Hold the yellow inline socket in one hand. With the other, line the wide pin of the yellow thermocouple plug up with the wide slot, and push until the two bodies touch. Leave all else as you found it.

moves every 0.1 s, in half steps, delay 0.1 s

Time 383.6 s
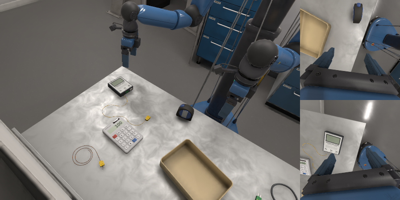C549 R483643441498600499528502596094e555599474 L577630362496600499555503583094e643598404

hold
B501497502
B504488509
B509476518
B513464525
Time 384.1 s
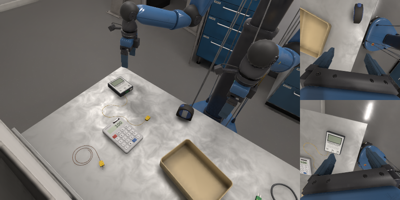C549 R481643438498600499526502596094e553599474 L577630362495600499554503584094e641598405

B517456531
B520449536
B522445540
B522443542
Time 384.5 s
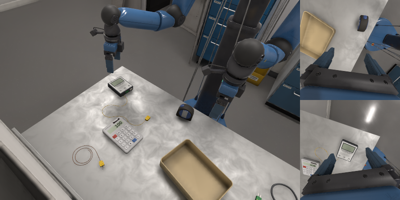C549 R462643428498600498516502599094e534599470 L566630361496600499545503589094e628598410

B522444541
B520448538
B518454534
B515461529
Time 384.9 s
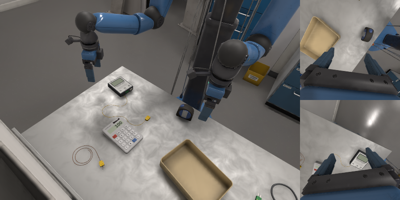C549 R444644412499600498504502600094e509599463 L555630359496600498533503594094e610598415

B511470522
B506482513
hold
hold
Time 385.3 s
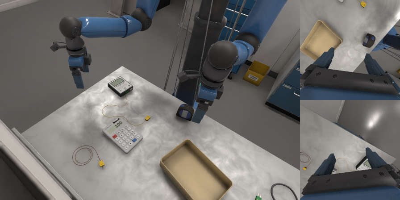C549 R435644404499600498498502600094e496599458 L549630357497600498528503596094e600598417

hold
hold
hold
hold
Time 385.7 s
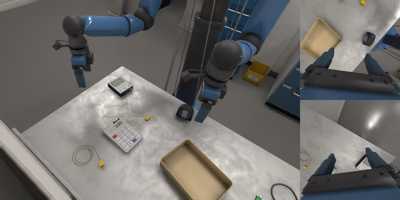C549 R438643404498600498498502600094e496599458 L551630357496600498528503596094e601598417

hold
hold
hold
hold
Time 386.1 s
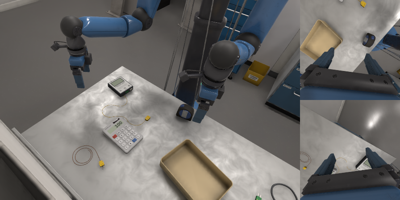C549 R436644404499600498499502600094e496599458 L550630357496600498528503596094e600598417

R502498499499512498460 L479498506500514500460
R500500497496528495460 L456496512500528497460
R501502494492542493460 L443494514500546497460
R501502492491550492500 L443492514500560497460
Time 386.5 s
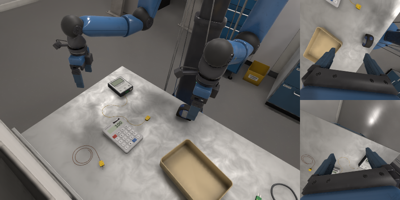C549 R437643404500600496513504599094e496598458 L545629359497600499543502590081e598596416

R504500489493554491460 L448490515500566497466
R506496488493554491463 L455490515502566499500
R508496484493554491500 L461492512503566500500
R508498481493554488500 L463492511502566499500
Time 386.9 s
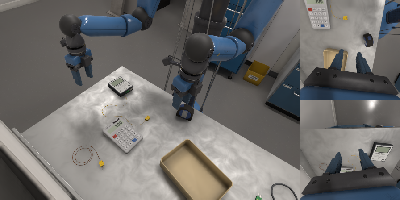C549 R438643401504599489553507585052e495598458 L533628362499600501581501558040e590593414

R508498478495554487500 L465492510503566498500
R506496478496554485500 L465492510504568499500
R509496475495552484500 L466494509503568500500
R510496474495552484500 L469494509503566500500
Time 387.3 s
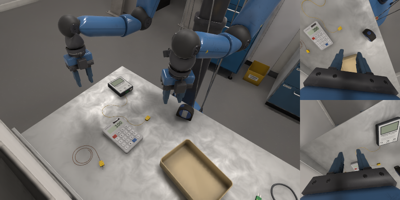C549 R440643396509598483583502555040e495598458 L525626364501600503600499510040e584589412

R512494470496554482500 L473492508504566502500
R513490467496554482500 L476494508504566502500
R513490465498552481500 L475496507504566502500
R512490463500550480500 L475496507504566502500
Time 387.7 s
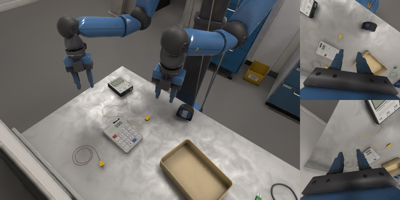C549 R442641389513596475598491517040e494597456 L519625366502600505591500459040e579586411

R513490462498550478500 L476496508506566501500
R515488458498552478500 L478496507506566501500
R515486455500552477500 L479496506505566503500
R515486455500550477500 L482498506505566503500
